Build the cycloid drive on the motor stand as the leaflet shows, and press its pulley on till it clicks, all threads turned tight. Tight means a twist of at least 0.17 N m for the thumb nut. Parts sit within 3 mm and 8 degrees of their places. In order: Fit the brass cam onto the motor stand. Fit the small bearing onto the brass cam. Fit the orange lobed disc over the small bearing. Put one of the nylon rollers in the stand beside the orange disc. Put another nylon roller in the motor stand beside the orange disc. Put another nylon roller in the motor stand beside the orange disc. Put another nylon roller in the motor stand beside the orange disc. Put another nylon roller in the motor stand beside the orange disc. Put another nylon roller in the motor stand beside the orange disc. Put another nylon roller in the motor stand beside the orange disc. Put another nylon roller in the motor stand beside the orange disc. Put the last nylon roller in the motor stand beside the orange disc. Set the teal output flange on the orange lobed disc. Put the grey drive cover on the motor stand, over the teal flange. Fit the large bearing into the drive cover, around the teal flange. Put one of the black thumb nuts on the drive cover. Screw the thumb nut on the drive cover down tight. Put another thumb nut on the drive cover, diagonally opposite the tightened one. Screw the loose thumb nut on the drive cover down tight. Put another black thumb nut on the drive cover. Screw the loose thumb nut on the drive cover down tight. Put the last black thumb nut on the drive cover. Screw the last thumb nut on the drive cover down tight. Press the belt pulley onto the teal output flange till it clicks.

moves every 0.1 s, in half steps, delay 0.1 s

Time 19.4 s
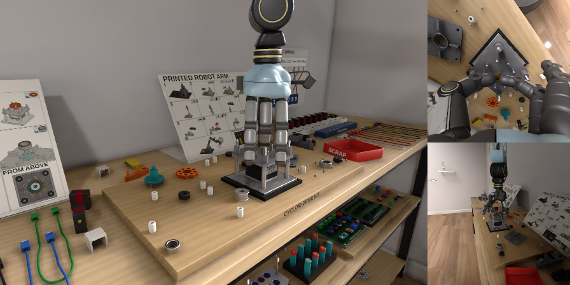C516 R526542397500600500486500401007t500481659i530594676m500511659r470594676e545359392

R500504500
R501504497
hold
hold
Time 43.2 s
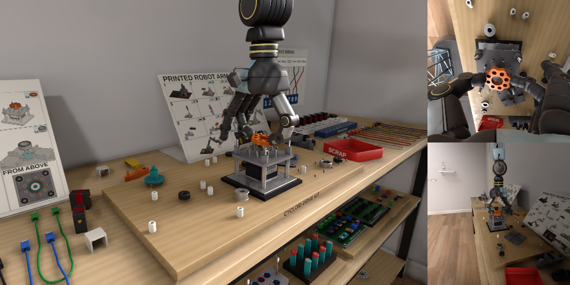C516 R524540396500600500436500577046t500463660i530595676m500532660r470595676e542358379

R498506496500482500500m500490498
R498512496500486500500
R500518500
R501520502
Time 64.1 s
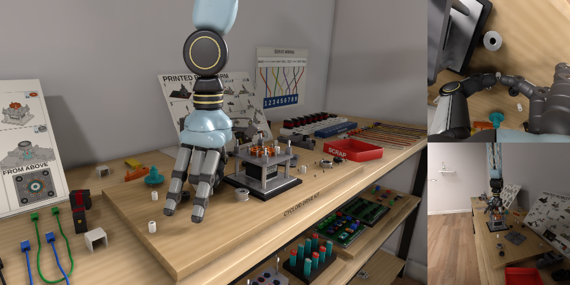C516 R495563380500600500461500408004t500484658i530615665m500512660r470611668e532384377

R500492500t500507496i500493504m500489494r500502499
R500480500i500494504r500501499
R504460503t500508495i500494504m500488493r500498501
R507440505i500493504
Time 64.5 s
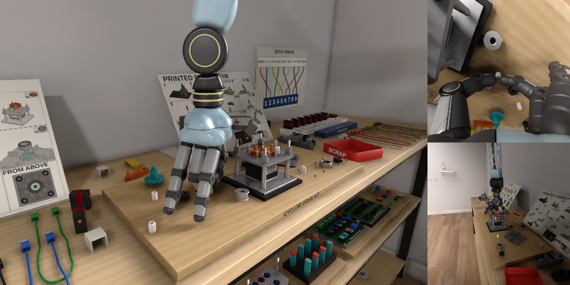C516 R495561380500600500461500408004t500484658i530607670m500511660r470611669e533383377

R516418514500506500500i500496502r500501499
R531408525500510500500
R550410539499516498500i500497501r500503498
R565422552499522498500
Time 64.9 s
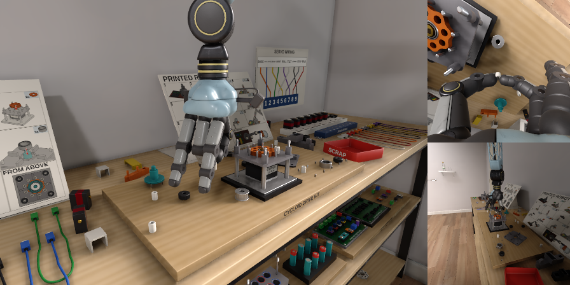C516 R498546383499600500458500409004t500484658i530601674m500511660r470604673e537368378

R579444560499526498500i500496502
R586464566499528498500i500496502
R583482565501528497500
R573496559501526497500
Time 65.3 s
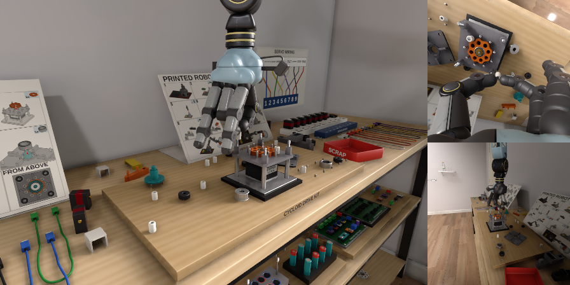C516 R513534394499600500443499418004t500484658i530597676m500511660r470604673e546354387

R559510544499518498500
R541520531500512500500
R523524517500508500500
R510522506
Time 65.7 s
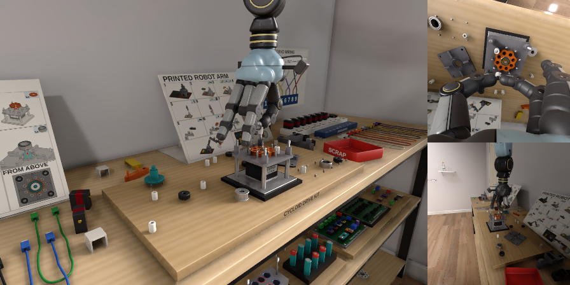C516 R526535404500600500432500427004t500484658i530595676m500511660r470604673e550353396

R503514501
hold
hold
hold
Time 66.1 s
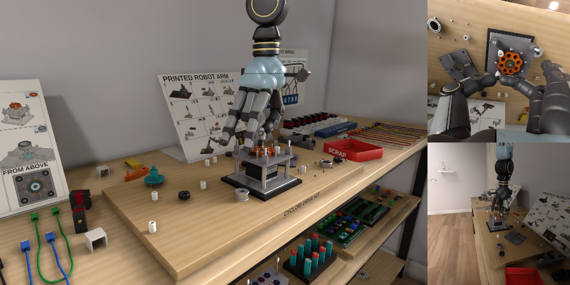C516 R527538405500600500431500428004t500484658i530595676m500511660r470604673e549356397

hold
R500502500
R500504500
R500508500
R500510500
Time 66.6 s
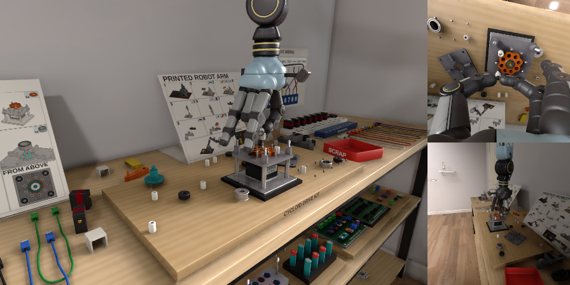C516 R527539405500600500431500428004t500484658i530595676m500511660r470604673e549356397

R500512500
R500512500
hold
hold
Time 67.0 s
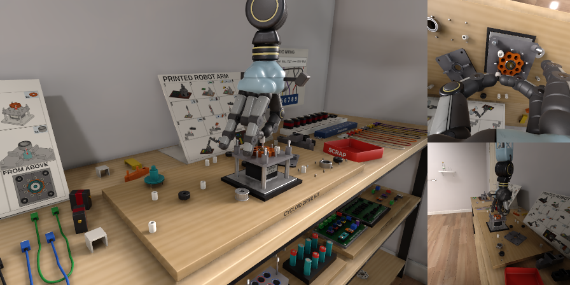C516 R527541405500600500431500428004t500484658i530595676m500511660r470604673e548358397

hold
R500506500
R500514500
R500518500
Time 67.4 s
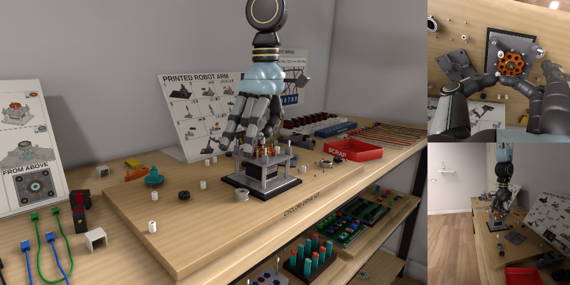C516 R527542405500600500431500428004t500484658i530595676m500511660r470604673e547359397

R500514500
R500508500
R500504500
hold
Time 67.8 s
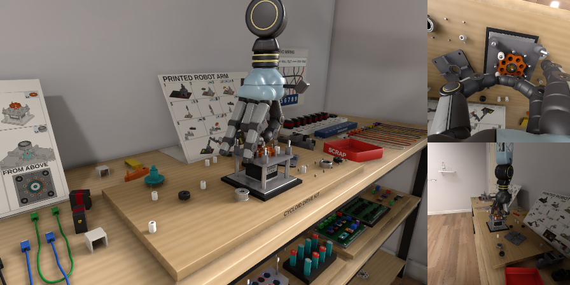C516 R527544405500600500431500428004t500484658i530595676m500511660r470604673e546362398

hold
hold
Rt500504498m500494497r500502499
Rt500500499m500499500r500501500
Rt500499500m500501500
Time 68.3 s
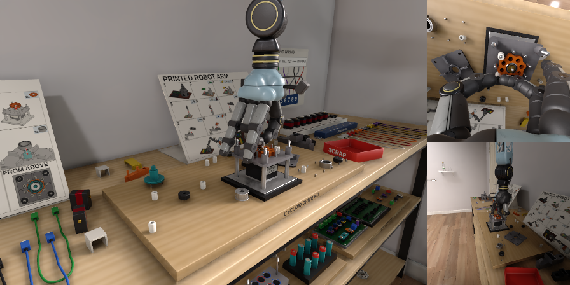C516 R527545405500600500431500428004t500484658i530595676m500511660r470605672e546362398

Rr500499500
Rt500498500m500502500
Rt500496500i500512493m500505500r500508494
Rt500495500i500517491m500506500r500512492
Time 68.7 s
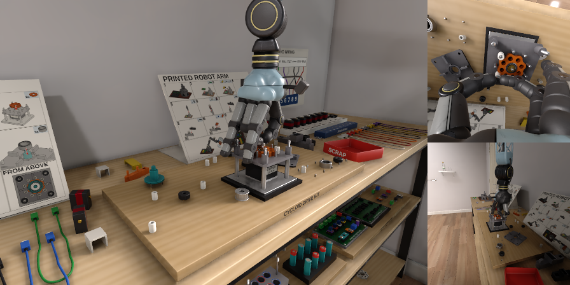C516 R527545405500600500431500428007t500483658i530595676m500513660r470600675e546362398

Rt500497500i500523486m500505500r500520486
Ri500516489r500515489
Ri500510492r500511492
Ri500505496
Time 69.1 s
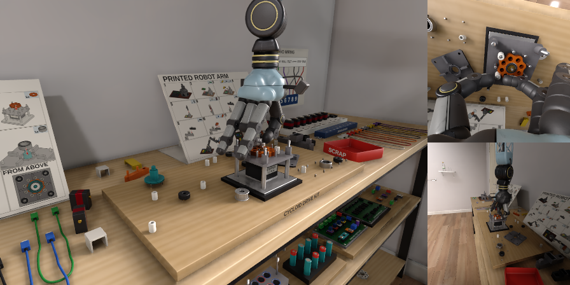C516 R527545405500600500431500428016t500479658i530618663m500518660r470614666e546362398

Ri500505496r500505496
Ri500505496r500505496
Ri500503497r500505496
Rr500505496
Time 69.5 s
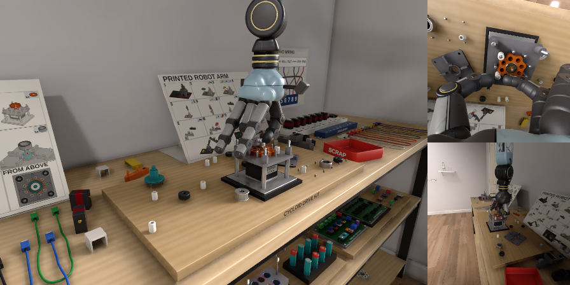C516 R527545405500600500431500428016t500479658i530623659m500518660r470620661e546362398

R501498502t500499500m500501500r500504496
R501490502
R500480500m500501500
R495462496500498500500
